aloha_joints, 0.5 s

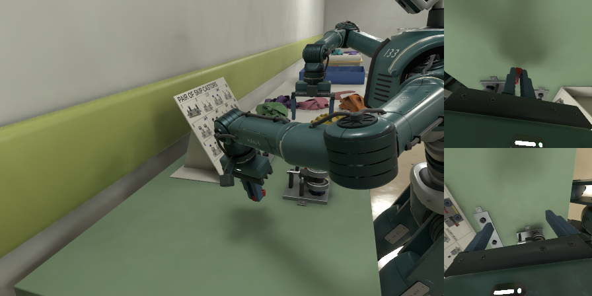R joints 115 53 -110 134 -79 80 -13, 318 -181 1000, 0 0 -100, -100 -1 0, 110. L joints 71 65 -81 106 102 -77 107, 403 250 909, -13 -36 -92, 94 -35 0, 11. Torso joints 401. Base. Camera 213 946 1290, 34 -88 -34, -94 -35 -4
[1.244, 1.142, -1.408, 1.850, 1.782, -1.352, 1.860, 0.10, 2.011, 0.927, -1.920, 2.341, -1.374, 1.403, -0.233, 1.00, 0.401, 0.000, 0.000, 0.000]

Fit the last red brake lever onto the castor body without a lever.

[1.291, 1.235, -1.454, 2.321, 1.619, -1.180, 2.551, 0.00, 2.013, 0.927, -1.918, 2.341, -1.370, 1.405, -0.233, 1.00, 0.400, 0.000, 0.000, 0.000]
